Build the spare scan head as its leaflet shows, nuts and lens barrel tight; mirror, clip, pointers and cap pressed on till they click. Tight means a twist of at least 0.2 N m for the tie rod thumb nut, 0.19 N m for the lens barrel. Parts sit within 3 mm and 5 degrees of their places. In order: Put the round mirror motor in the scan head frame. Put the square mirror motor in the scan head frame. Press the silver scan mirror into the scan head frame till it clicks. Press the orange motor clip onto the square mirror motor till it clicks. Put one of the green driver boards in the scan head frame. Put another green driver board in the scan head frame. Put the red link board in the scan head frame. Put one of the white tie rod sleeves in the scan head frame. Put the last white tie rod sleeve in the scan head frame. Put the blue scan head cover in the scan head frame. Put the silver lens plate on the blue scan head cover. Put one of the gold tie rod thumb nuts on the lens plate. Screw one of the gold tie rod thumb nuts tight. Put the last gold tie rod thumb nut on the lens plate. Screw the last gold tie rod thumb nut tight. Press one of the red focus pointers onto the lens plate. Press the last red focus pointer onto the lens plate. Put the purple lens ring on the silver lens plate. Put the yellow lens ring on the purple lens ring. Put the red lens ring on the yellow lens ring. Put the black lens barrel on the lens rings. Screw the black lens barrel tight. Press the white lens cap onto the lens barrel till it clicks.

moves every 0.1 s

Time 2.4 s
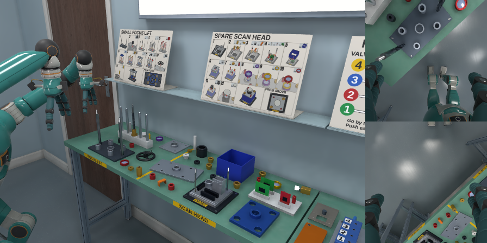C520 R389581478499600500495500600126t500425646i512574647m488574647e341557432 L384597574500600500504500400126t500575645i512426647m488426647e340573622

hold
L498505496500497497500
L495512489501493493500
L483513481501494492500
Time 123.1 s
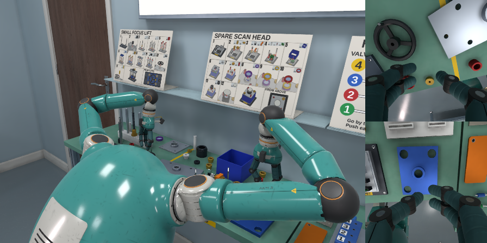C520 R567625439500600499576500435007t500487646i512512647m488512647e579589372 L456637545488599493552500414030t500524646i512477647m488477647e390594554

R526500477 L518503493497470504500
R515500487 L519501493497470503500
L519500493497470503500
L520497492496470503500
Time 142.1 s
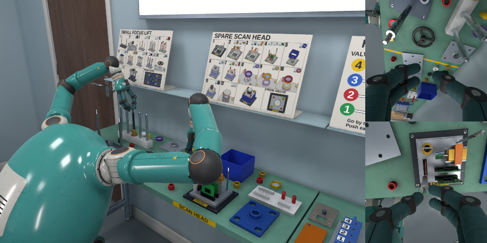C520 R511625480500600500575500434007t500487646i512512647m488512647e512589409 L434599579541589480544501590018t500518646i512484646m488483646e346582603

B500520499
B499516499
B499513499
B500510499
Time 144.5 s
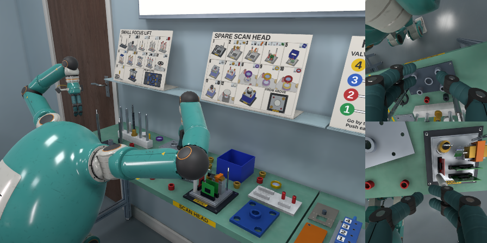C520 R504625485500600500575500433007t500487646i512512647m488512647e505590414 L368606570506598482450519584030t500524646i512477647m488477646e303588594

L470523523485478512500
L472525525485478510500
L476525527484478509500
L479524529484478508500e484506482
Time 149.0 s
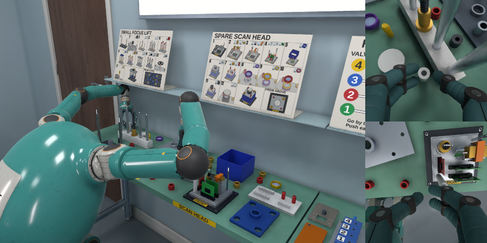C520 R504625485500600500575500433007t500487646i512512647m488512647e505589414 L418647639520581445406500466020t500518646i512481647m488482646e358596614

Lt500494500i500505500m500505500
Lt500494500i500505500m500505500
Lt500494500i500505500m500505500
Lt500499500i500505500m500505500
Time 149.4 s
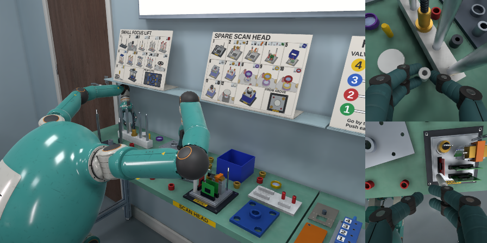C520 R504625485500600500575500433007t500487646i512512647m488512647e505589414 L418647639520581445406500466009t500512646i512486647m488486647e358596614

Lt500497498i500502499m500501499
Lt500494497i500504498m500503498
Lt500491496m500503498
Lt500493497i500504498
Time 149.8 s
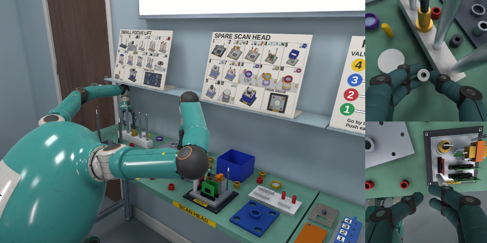C520 R504625485500600500575500433007t500487646i512512647m488512647e505589414 L418647639520581445406500466007t500511645i512487647m488487646e358596614

Li500505498m500504499
Lt500495498
hold
R496501503501500499500 L496498503499499497500
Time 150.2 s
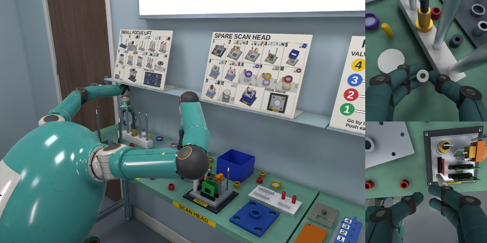C520 R504625485500600500575500433007t500487646i512512647m488512647e505589414 L418647639520581445406500466006t500511645i512487646m488487646e358596614

R488503509504501497500 L489496509498495493500
R479496513505501495500 L478496517496490489500
R472482512505499496500 L466499523495487484500
R471477506501498499500 L457499516500491484500
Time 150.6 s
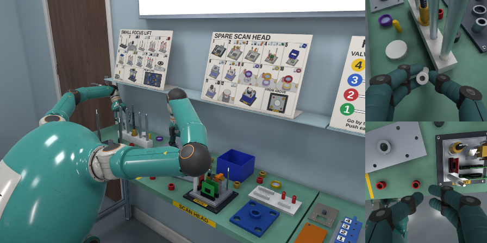C520 R495621490506600506575500434007t500487646i512512647m488512647e507589417 L407645647542572446413515452006t500510645i512487646m488488646e347598615

R476481496495499504500 L453497497510501490500
R486488492494501506500 L457491480518511497500
R495495495496501504500 L466487469520518501500
L477481464519523503500
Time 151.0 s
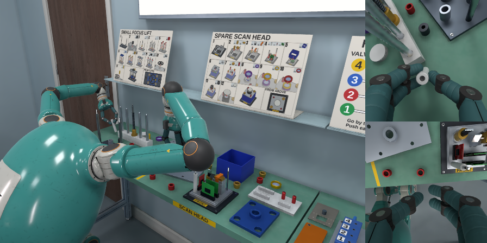C520 R490617488500600500575500433007t500487646i512512647m488512647e509588422 L391641638537583458408529475006t500510645i512487646m488488646e322594607

L485474461516525504500
R500500500 L493469461515526504500
L499469464514527505500
L505471469514526506500
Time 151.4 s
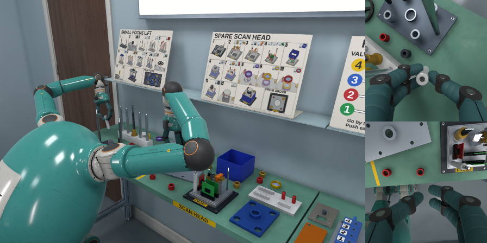C520 R489617488500600499575499433007t500487646i512512647m488512647e510588422 L387629622517593468405524518006t500510645i512488646m488488646e315590603

L511475475515525506500e514486503
L515478480516524505500e518484504
L517480483517523505500e520487505
L516484486516520504500
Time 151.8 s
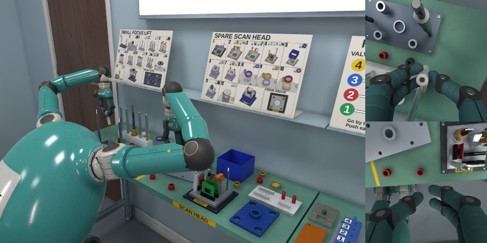C520 R490617488500600499575499433007t500487646i512512647m488512647e510588423 L393620614502599489416508554006t500510645i512488646m488488646e322584604

L513487488513517502500
L508491492508511501500
L504496497
L501499500501501500500
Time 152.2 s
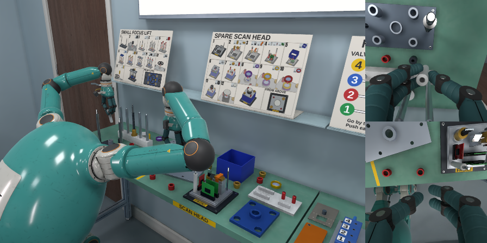C520 R490617488500600500575499433007t500487646i512512647m488512647e510588423 L396617612500600499424500565006t500510645i512488646m488488646e326582605

hold
hold
B500499500
B500496500
B500492500
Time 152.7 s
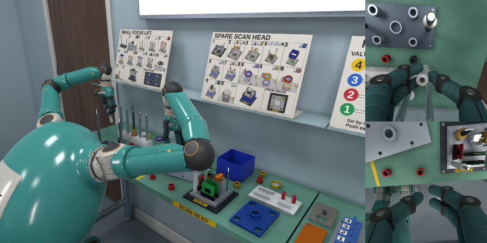C520 R490616488500600500575499433007t500487646i512512647m488512647e510588422 L396617612500600500424500565006t500510645i512488646m488488646e327582605

B500487500
B500483501
B500480501
B500476501
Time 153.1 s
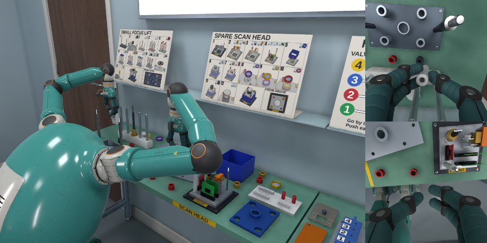C520 R494617484500600499575499434007t500487646i512512647m488512647e515588418 L400617608500600500424500565006t500510645i512488646m488488646e331582600

B500473501
B500470501
B500467501
B500465501
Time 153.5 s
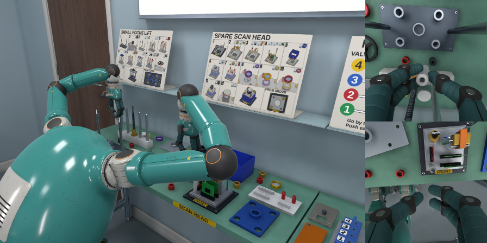C520 R505616475500600499575499434007t500487646i512512647m488512647e525588410 L411617599500600500424500565006t500510645i512488646m488488646e341582592

B500464501
B500463501
B500462502
Lt500496499i500505498m500505498 B500461502
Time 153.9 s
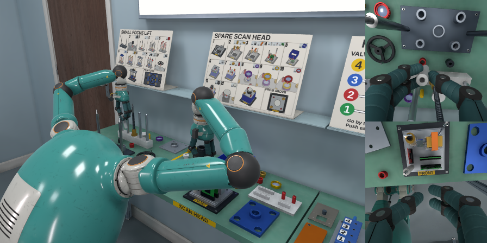C520 R517616465500600499575499434007t500487646i512512647m488512647e537588400 L422617588500600500423500564006t500510645i512488646m488488646e352582581

B500461501
B500462501
B500464501
B500466501
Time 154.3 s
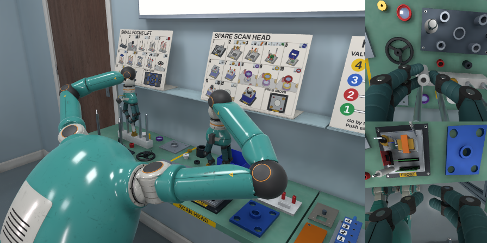C520 R529617455500600500575500434007t500487646i512512647m488512647e550588390 L434617578500600500423500564006t500511646i512488646m488488646e364582570

B500468501
B500470501
B501473501
B501476501
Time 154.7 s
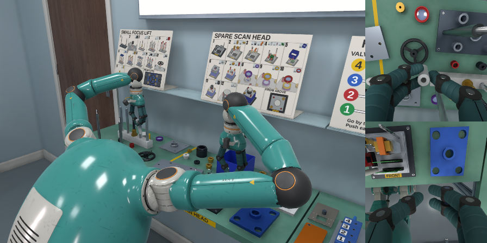C520 R538617447500600500576500435007t500487646i512512647m488512647e560588382 L443617570500600500423500564006t500511646i512488646m488488646e374582562

B500480501
B500484501
B500488500
B500492500
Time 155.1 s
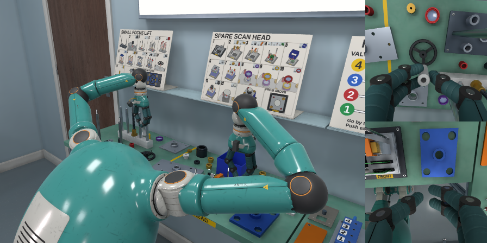C520 R545617442500600500576500435007t500487646i512512647m488512647e566588378 L449617565500600500423500564006t500511646i512488646m488488646e379582557

hold
hold
hold
R505511498501502499500 L504500496503505497500
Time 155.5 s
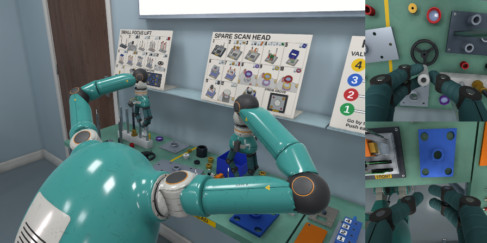C520 R545616442500600500576499435007t500487646i512512647m488512647e567588377 L449617564500600500423500564006t500511646i512488646m488488646e380582556

R514521495502503499500 L509499491507511493500
R529519493504502497500 L513498486510517489500
R543511493505500495500 L515498484510521488500t500495498i500503499m500504499
R550505491505499495500 L518498482509524488500
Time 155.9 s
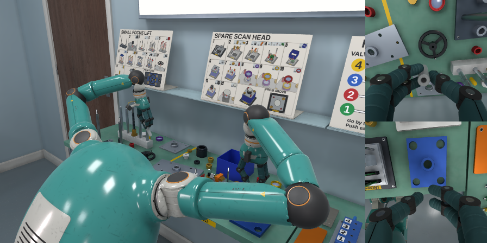C520 R554623440503600504574500433007t500487646i512512647m488512647e561589367 L454616560513599509436501577006t500511646i512488646m488488646e376583555

R549502489503498497500 L521497481506527488500
R534500488497498502500 L522497480503529491500
R516500489493499506500 L523497480501529495500
R505500494494499505500 L525498480500529499500e520492506
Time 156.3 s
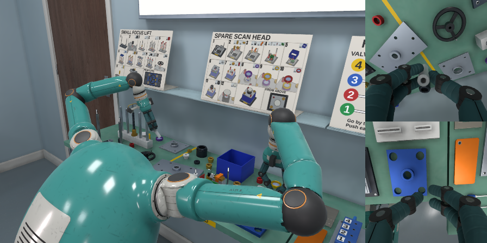C520 R571624435501600502576501435007t500487646i512512647m488512647e558589363 L465615551532595507477501597006t500511645i512488646m488488646e376583555

L525497480499530503500
L525496480499530506500
L525497480500529508500
L525497480502528508500
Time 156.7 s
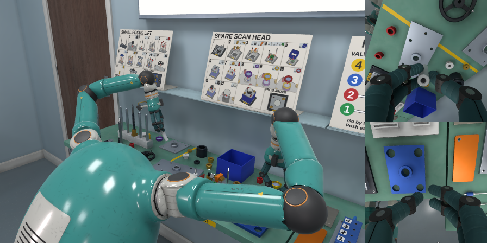C520 R571624434500600500576500435007t500487646i512512647m488512647e559589364 L474614543526597494516502599006t500511645i512488646m488488646e392579559

L524497480503528508500e547488502
L524497479503528508500e548488498
L525497479504529508500e549490496
L525498479506529508500e550491493
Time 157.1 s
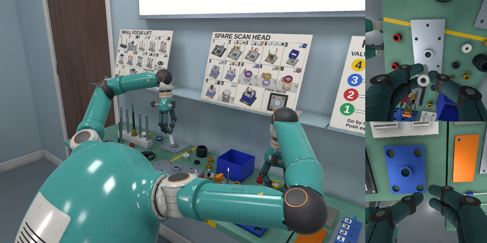C520 R571624434500600500576500435007t500487646i512512647m488512647e559589364 L485612533508599491560502580006t500511645i512488646m488488646e413574558

L524497479507528507500e548491489
L524497479507528506500e545492486
L524497479507529505500
L524497478508529504500
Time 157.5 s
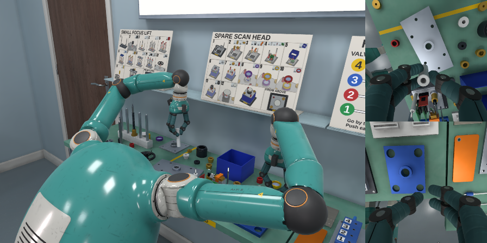C520 R571624434500600500576500435007t500487646i512512647m488512647e559590364 L494611525497600500585503553006t500511645i512488646m488488646e432571552

L524498478509528504500
L524498478509528503500
L524498478509529502500
L523497479509529500500
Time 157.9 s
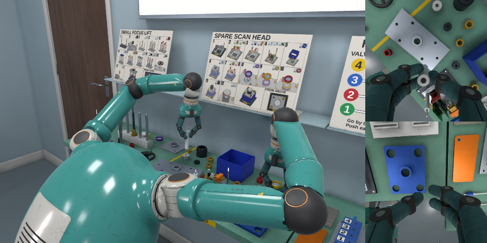C520 R571624434500600500576500435007t500487646i512512647m488512647e559590364 L506610514495599516600504508006t500511645i512488646m488488646e448569543

L522497479510528499500
L522497478510528499500e518493480
L523498478509529498500e516493481
L523498479508529497500
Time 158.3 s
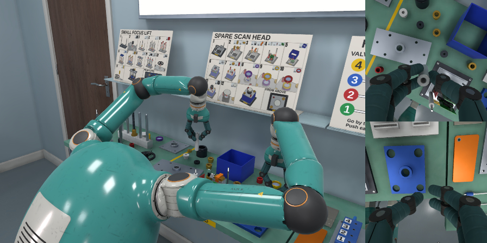C520 R571624434500600500576500435007t500487646i512512647m488512647e559589364 L516609505507595530594504466006t500511645i512488646m488488646e456566534

L522498479508529496500
L522498479508529494500
L522498479507528494500
L522497480506528494500
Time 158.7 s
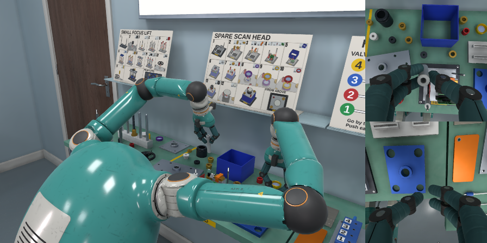C520 R571624434500600500576500435007t500487646i512512647m488512647e559589364 L526608496528590534572504431006t500511645i512488646m488488646e460566530

L522498480505529493500
L522498480504530494500
L523498480503530495500
L522498481502528495500
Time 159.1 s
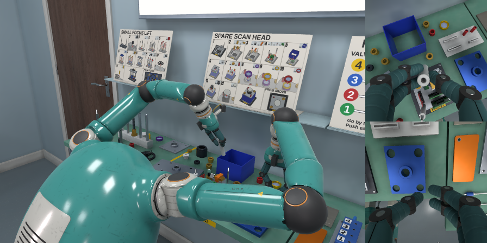C520 R571624434500600500576500435007t500487646i512512647m488512647e559589364 L536606487548585523536505407006t500511645i512488646m488488646e462569530

L520500483501525495500
L514508488500518497500
L508515493500511498500
L503512497
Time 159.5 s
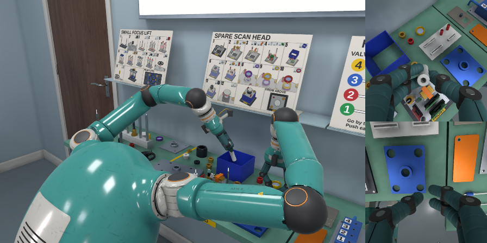C520 R571624434500600500576500435007t500487646i512512647m488512647e559589364 L543609481557582509509505401006t500511645i512488646m488488646e464574533

L501505500
L500500500499500500500
L500500500
L500500500500500501500
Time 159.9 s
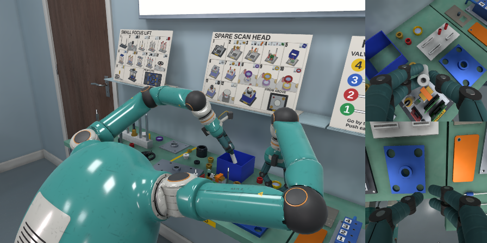C520 R571624434500600500576500435007t500487646i512512647m488512647e559589364 L543610481557582508508504400006t500511645i512488646m488488646e464575533

L501501501499500507500
L501501501498500513500
L501501501497499518500
L502502500496499520500
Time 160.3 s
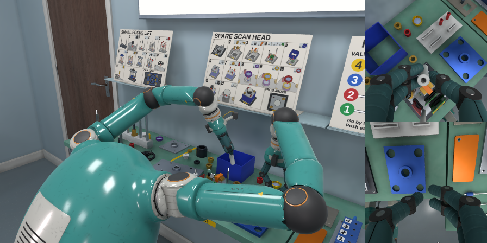C520 R571624434500600500576500435007t500487646i512512647m488512647e559589364 L543611482542590506508503400006t500511645i512488646m488488646e468575529

L502502500496500519500
L501502500497500516500
L500501500498500509500
hold
